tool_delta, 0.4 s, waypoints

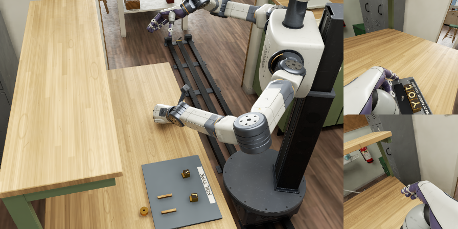R -54 738 1382, -43 64 -64, -80 6 60, 96, tips 15 -12 123, 21 106 124, 4 106 125, -13 107 122, -28 104 102. L -18 971 1099, 22 77 60, 94 0 -34, 72, tips 15 12 123, 15 -106 124, 6 -43 74, -10 -40 66, -21 -39 59. Base. Camera 1004, 0 66 75, 100 0 0

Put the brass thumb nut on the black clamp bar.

L525500469500500500501t499500500i500500500m500500500r500500500l501500500 B500500500
